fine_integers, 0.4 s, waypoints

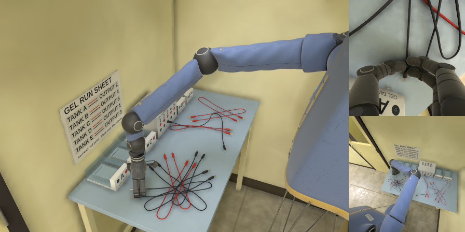R 746 148 5, -3 6 -100, -55 83 7, 0, tips 0 -12 158, 15 9 160, -15 12 160. Base. Camera 136 843 1016, 43 -71 -55, -86 -51 -2
74597,14835,505,8969,-29920,-1014,46,0,-1248,15840,1517,873,15977,-1517,1222,15968,0,0,0

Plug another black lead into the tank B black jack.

74622,14762,3292,8919,-29983,-904,0,0,-738,15569,1517,528,15748,-1517,706,15786,-15,60,0
